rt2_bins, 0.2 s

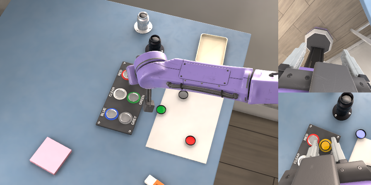R 603 -530 28, -8 -56 -83, -99 13 0, 35. L 404 -40 171, 0 0 -100, 0 -100 0, 94. Camera 874 168 1077, -19 -51 -84, -93 37 -1

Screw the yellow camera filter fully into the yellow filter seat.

0 128 128 132 128 128 128 143 128 128 128 128 128 128 0
